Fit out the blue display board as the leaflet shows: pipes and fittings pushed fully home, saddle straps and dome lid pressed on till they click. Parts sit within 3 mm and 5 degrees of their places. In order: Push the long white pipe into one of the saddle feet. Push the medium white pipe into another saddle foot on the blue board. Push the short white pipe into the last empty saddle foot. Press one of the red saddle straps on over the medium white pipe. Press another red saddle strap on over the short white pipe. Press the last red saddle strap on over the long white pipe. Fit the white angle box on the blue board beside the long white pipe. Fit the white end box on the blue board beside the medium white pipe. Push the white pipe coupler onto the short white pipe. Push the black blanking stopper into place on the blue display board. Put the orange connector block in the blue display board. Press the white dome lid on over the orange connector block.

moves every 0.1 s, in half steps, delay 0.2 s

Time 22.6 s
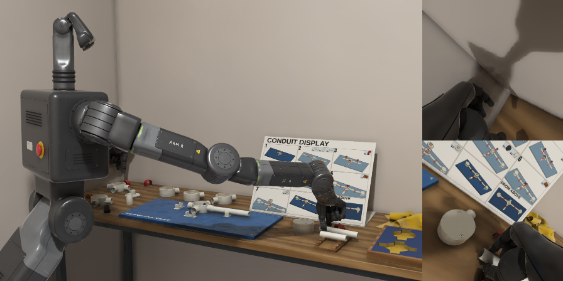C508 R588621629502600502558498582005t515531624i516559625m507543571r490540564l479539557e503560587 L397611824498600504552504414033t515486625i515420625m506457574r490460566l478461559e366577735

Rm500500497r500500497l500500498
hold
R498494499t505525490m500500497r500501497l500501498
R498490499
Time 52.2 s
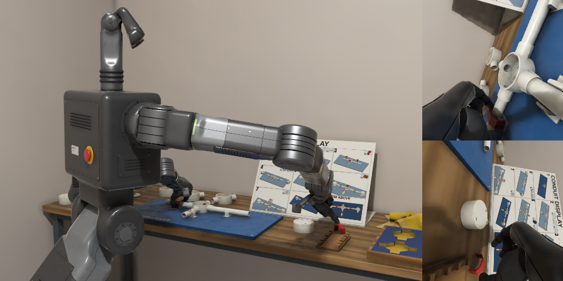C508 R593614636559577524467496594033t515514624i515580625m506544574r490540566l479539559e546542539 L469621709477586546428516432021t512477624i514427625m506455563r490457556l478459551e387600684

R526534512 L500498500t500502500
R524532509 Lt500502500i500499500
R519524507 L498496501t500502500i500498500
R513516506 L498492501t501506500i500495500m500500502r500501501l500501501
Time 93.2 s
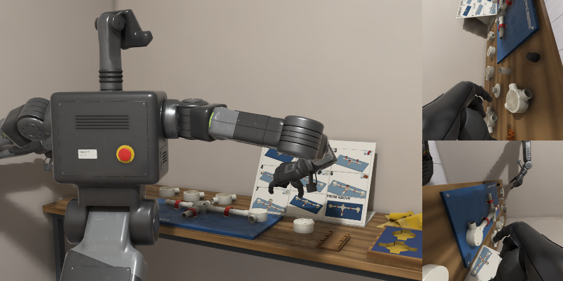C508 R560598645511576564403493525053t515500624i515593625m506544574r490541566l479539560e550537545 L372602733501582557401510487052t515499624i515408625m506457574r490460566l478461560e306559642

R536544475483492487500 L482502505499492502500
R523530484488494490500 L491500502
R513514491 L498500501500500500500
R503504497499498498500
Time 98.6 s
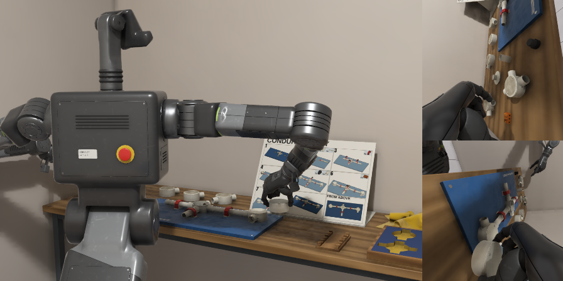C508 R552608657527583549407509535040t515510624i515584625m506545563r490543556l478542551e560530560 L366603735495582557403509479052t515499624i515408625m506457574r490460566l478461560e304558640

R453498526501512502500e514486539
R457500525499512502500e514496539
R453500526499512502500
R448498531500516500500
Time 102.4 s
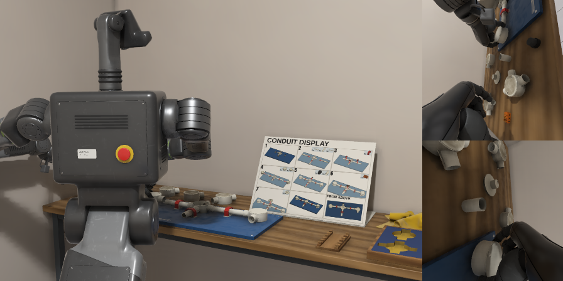C508 R442617725556583495497508600040t515510624i515584625m506545563r490543556l478542551e488560672 L366603736495582557403509479052t515499624i515408625m506457574r490460566l478461560e304558640

R503500497
R505504495499502502500
R508506494501502504500
R508506494501502504500
R510504495
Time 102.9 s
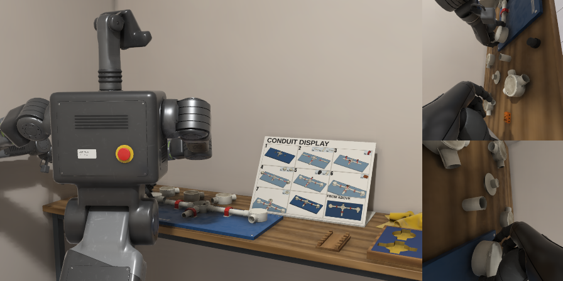C508 R443618724555583494498508600040t515510624i515584625m506545563r490543556l478542551e490561672 L366603736495582557403509479052t515499624i515408625m506457574r490460566l478461560e304558640

R510500493499500502500
R513498491
R515498492
R515498490
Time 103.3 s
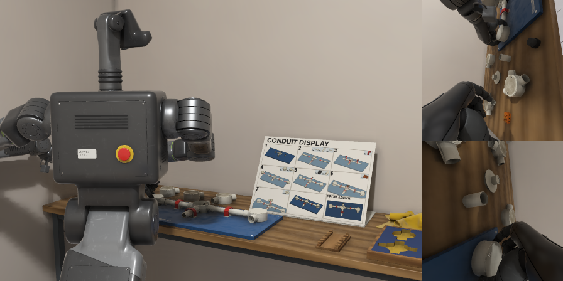C508 R445619724554584494498508600040t515510624i515584625m506545563r490543556l478542551e491561671 L366603736495582557403509479052t515499624i515408625m506457574r490460566l478461560e304558640

R516498488
R515498490
R513498491
hold
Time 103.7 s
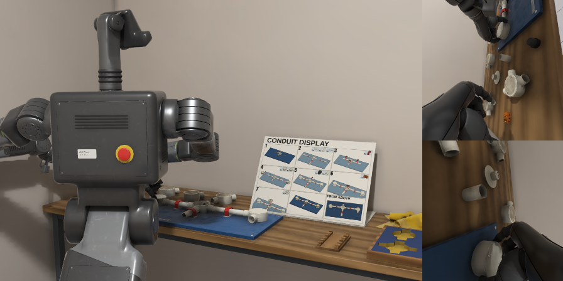C508 R448619721554584494498508600040t514510624i515584625m506545563r490543556l478542551e496562671 L366603736495582557403509479052t515499624i515408625m506457574r490460566l478461560e305558640

hold
hold
R505498497t500512499i500485499 L507496498499498498500t500497500i500503500
R503496497t500504500i500495500 L511498499495494496500t500492500i500508500
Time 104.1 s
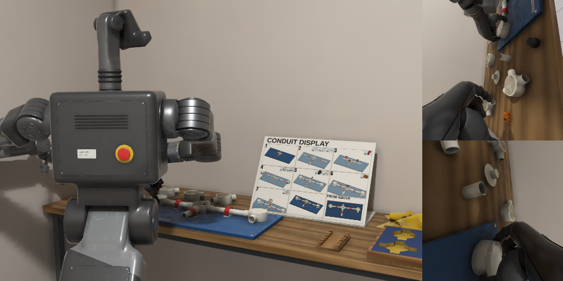C508 R448619721553584494498508600039t515511624i516586625m506545563r490543556l478542551e497562671 L366603736495582557403509479052t515499624i515408625m506457574r490460566l478461560e304558640

R501496496t500499500i500501500 L516498501490490491500t500488500i500512500
R501496498t500498500i500501500 L521500500487488488500t500488500i500512500
Rt500498500i500501500 L529500502484484485500t500489500i500512500
R501496498t500497500i500501500 L532500503480480482500t500491500i500505500
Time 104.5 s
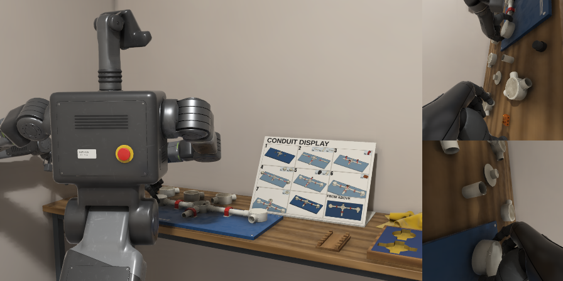C508 R448619721554584494498508600041t515510624i516588625m506545563r490543556l478542551e496562671 L368603736497585552405513473038t515490624i515417625m506457574r490460566l478461560e305559641

R501490498t500493500i500505500m500500502r500499501l500499501 L534500504479478479500t500498500i500505500
R501484498t500493500i500506500m500499505r500499502l501498503 L533502501479478479500t500498500i500502500
R502474499i499503500m500500506r500498506l500498505 L532502503481480480500t501500500i500503500
R502464499502498501500m500500506r500499504 L532502503479480479500t501493499i501508499m500500499r500500499l501500499e516510517
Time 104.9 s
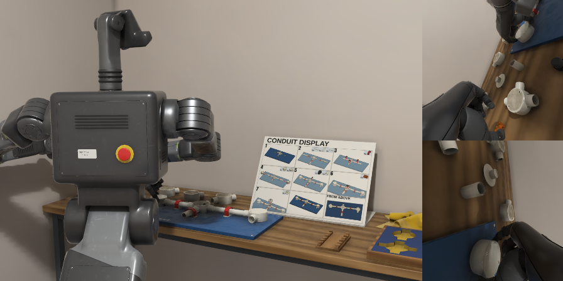C508 R448617721554584494498508600050t515504624i516593625m506545565r490542557l478541552e496561671 L376605736504593536414521454025t515482624i515426625m506457574r490460566l478461560e310564645

R507454498503496503500m500500506 L534500504479478479500t500499500i500502500m500500501r500500501l501500500
R513450498507494506500i500499500m500499505r500498503l501500502 L534500504478478481500t500499500i500499500r500500501
R521450498510488509500r500498503e552474498 L535502502478480481500r500500501
R530454496513484512500r500499503 L533502501481480480500
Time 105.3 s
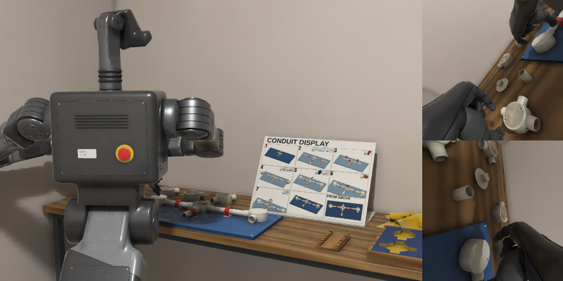C508 R449610721552585497496506600052t515502624i515593625m506544572r490541561l478539556e498558672 L382606737512596524424525440020t515478624i515430625m506457574r490460566l479461559e313565648

R534456497516480515500r500500502l500500502 L533502501481478480500i500499500
R537458496518478518500 L533502501479478479500
R538460496518478518500r500501501 L530502502479480479500
R538460496518478518500r500501501l500500501 L530504502478480481500
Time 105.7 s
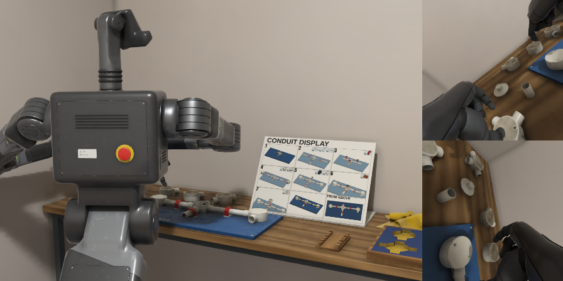C508 R455600721543589513483494598051t515502624i515592625m506544574r490539564l479539558e513554669 L390607737525596511439524424022t515479624i515427625m506457575r490460566l479461560e317569651

R538460498518478518500 L532504503480480482500
R540458497520476518500 L532504503481478480500
R540460497520476518500e579484441 L531506501479478479500
R538462496520478518500e571482439 L531506501478480481500
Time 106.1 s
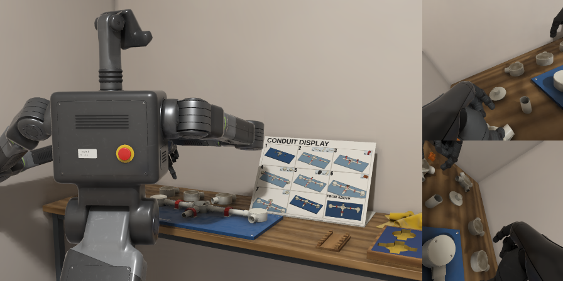C508 R464590722525591535466475591051t515502624i515592625m506544574r490540566l478539560e536551657 L398608738540592499458518411022t515479624i515427625m506457575r490460566l479461560e323574653

R538462498520478518500 L529506502480480482500
R538462498518478518500 L529506502480480482500
R534466497515480515500 L527506499482482482500
R528472498513484512500 L521504500485486485500
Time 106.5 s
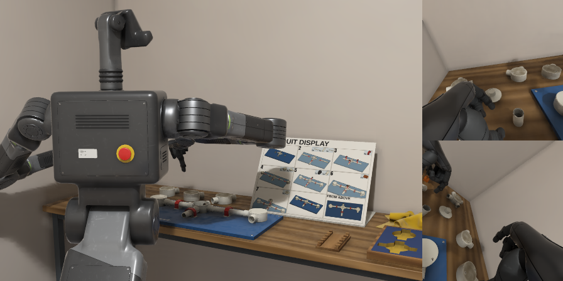C508 R470583722508587549457459580051t515502624i515592625m506544574r490540566l478539560e547548647 L404610738552585493472509404022t515479624i515427625m506457575r490460566l479461560e326577654

R518480497510488509500 L515502500490490491500
R511488499507494506500 L509500498495494495500
R504494499
hold
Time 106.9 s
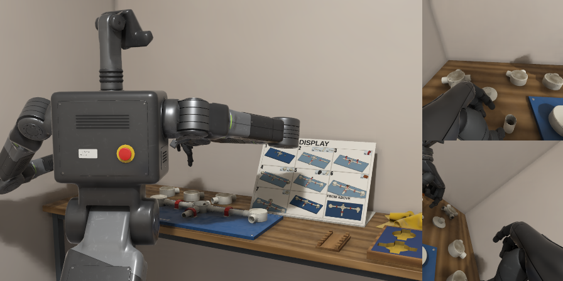C508 R475577722496582556452449571051t515502624i515592625m506544574r490540566l478539560e555546636 L409611738560579490482501402022t515479624i515427625m506457575r490460566l479461560e330580655

L498498499500500500500
hold
L501496498
hold
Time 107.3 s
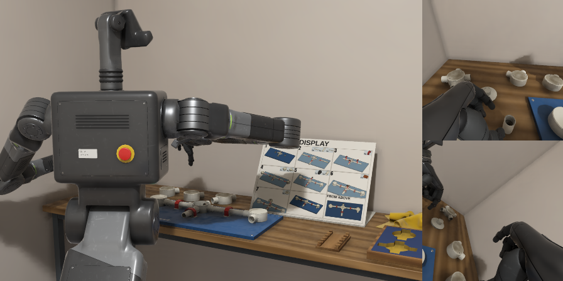C508 R475577723495582557453448571051t515502624i515592625m506544574r490540566l478539560e556546635 L409611738561578490483501402022t515479624i515427625m506457575r490460566l479461560e330581655

hold
R498498499
hold
R499498498
hold
